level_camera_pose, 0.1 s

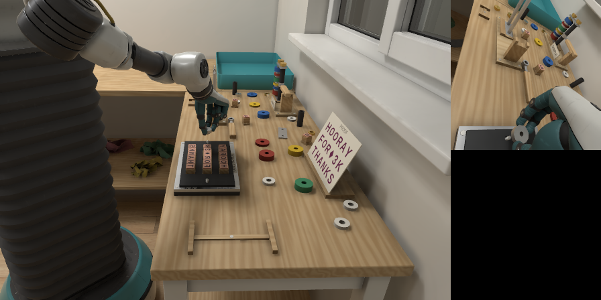R -42 397 891, 0 100 0, 46 0 89, 17, tips 15 29 125, 24 62 126, 6 60 125, -10 43 56, -22 42 51. Base. Camera 473, 1 46 89, 100 -2 0
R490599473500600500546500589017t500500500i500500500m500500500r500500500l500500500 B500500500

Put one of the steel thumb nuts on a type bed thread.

R490601473500600500546500589002t502511497i499491497m500498499l501499501
